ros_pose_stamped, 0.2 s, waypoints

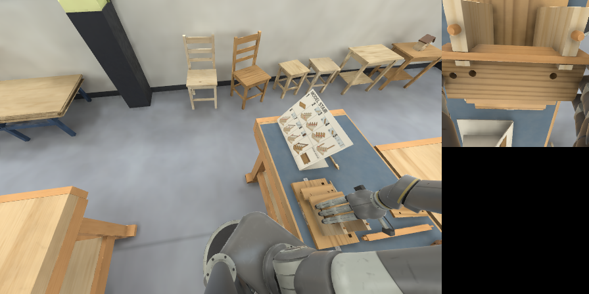R 421 -140 160, -1 3 -100, -73 68 2, 152, tips 0 -101 171, 30 94 176, 0 94 176, -30 94 176. Base. Camera -5 200 867, 42 33 -84, 62 -78 0
pose: {position: {x: 0.4213, y: -0.1400, z: 0.1599}, orientation: {x: -0.397, y: 0.918, z: 0.015, w: 0.003}}
gripper: {position: 0.1523}
thumb: {thumb_x: 0.0000, thumb_y: -0.1009, thumb_z: 0.1711}
index: {index_x: 0.0303, index_y: 0.0938, index_z: 0.1764}
middle: {middle_x: 0.0000, middle_y: 0.0941, middle_z: 0.1762}
ring: {ring_x: -0.0303, ring_y: 0.0941, ring_z: 0.1760}
base: {forward: 0.0000, left: 0.0000, turn_left: 0.000}

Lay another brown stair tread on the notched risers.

pose: {position: {x: 0.4213, y: -0.1400, z: 0.1579}, orientation: {x: -0.397, y: 0.918, z: 0.014, w: 0.003}}
thumb: {thumb_x: 0.0000, thumb_y: -0.0836, thumb_z: 0.1785}
index: {index_x: 0.0303, index_y: 0.0829, index_z: 0.1807}
middle: {middle_x: 0.0000, middle_y: 0.0849, middle_z: 0.1801}
ring: {ring_x: -0.0303, ring_y: 0.0850, ring_z: 0.1801}
base: {forward: 0.0006, left: 0.0000, turn_left: -0.001}
